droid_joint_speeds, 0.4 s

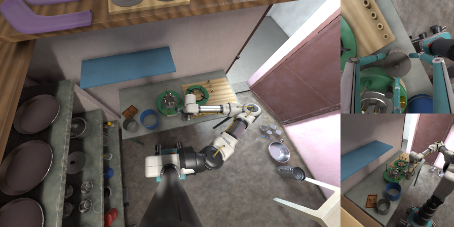R joints 84 57 -101 138 74 -82 -46, 409 -183 78, 0 -1 -100, -61 79 -1, 79, tips 0 -46 199, 40 23 199, -40 23 199. Torso joints 378. Base. Camera 52 -13 1077, 36 -3 -93, -9 -100 0

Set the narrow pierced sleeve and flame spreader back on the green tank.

[0.00, 0.00, 0.00, 0.00, 0.00, 0.00, 0.00, 0.70, 0.000, 0.017, -0.003, -0.023, -0.013, -0.005, 0.022, -0.013, -0.005, 0.000, 0.000, 0.000, 0.000]
